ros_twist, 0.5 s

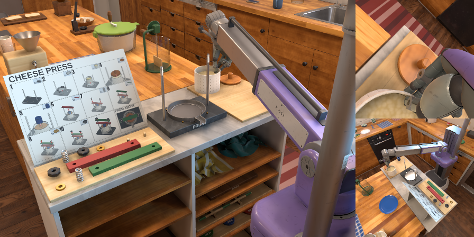R 811 -167 85, -4 37 -93, 10 -92 -37, 0, tips 15 41 122, 23 52 120, 7 53 123, -8 30 72, -16 31 63. Camera -383 698 698, 76 -42 -50, -50 -87 -3

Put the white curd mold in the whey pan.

twist: {linear: {x: 0.001, y: 0.000, z: 0.014}, angular: {x: 0.06, y: 0.00, z: 0.00}}
gripper: {position: 0.000}
thumb: {thumb_x: 0.000, thumb_y: 0.000, thumb_z: 0.000}
index: {index_x: 0.000, index_y: 0.000, index_z: 0.000}
middle: {middle_x: 0.000, middle_y: 0.000, middle_z: 0.000}
ring: {ring_x: 0.001, ring_y: -0.003, ring_z: -0.008}
little: {little_x: -0.002, little_y: -0.001, little_z: -0.007}
